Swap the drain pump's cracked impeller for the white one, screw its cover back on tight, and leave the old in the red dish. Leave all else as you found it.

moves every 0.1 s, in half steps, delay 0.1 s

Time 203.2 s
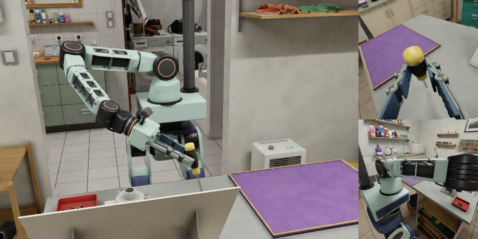C520 R501619487587542476474500403032e397556573

hold
R500502500
R500504500
R500506500
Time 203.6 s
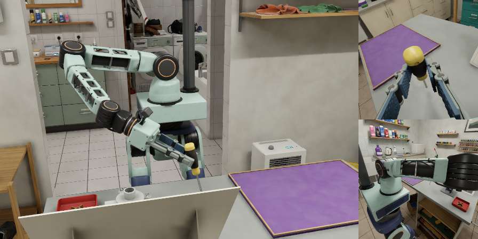C520 R501620487587543476474500404032e397555573

R500508500
R500510500
R500510500
R500510500
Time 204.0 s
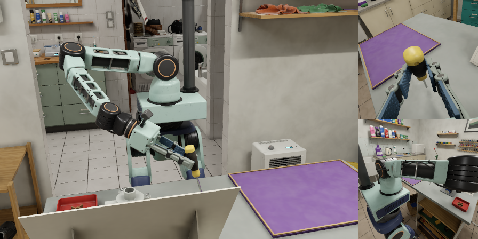C520 R501622487587543476474500404032e397557572

R500510500
R498510501
R500500500
hold
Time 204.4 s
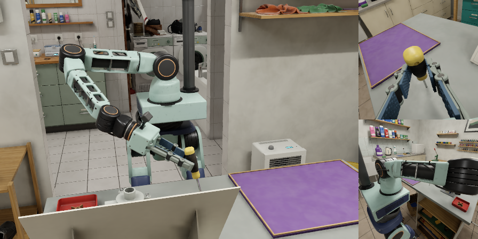C520 R501623488588542476474500404032e397558572

hold
hold
hold
hold
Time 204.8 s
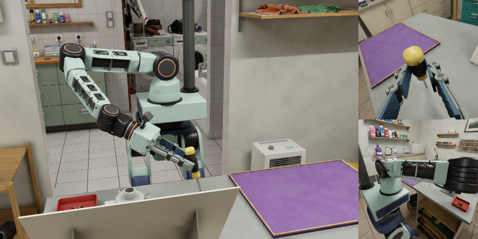C520 R501623487587543476474500404032e397558572

R492502502502500504500
R485506505502500508500
R472510507504500516500
R463514507506500524500
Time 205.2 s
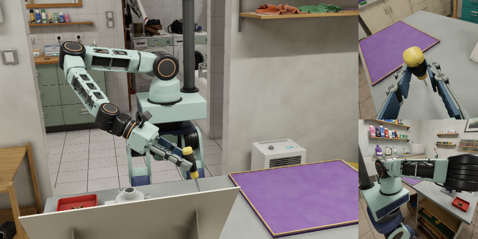C520 R499623488586545477474500403032e397556572

R462518508506500530500
R462522508506500530500
R463526507506502530500
R466526508507502528500
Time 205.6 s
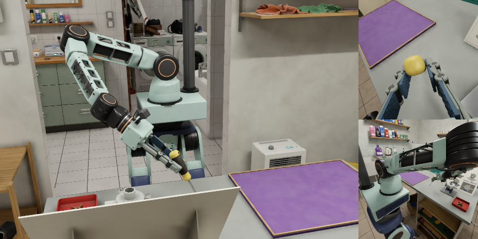C520 R491626490576562480474500403032e401542572

R475518508506500521500
R485512505505498515500
R492506502
R496504502
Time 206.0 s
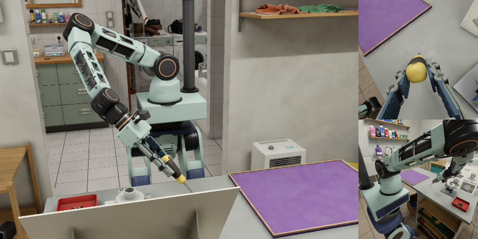C520 R486629492568571481473500404031e406532571

R499504503502500504500
R501502502
hold
R502502499503498505500
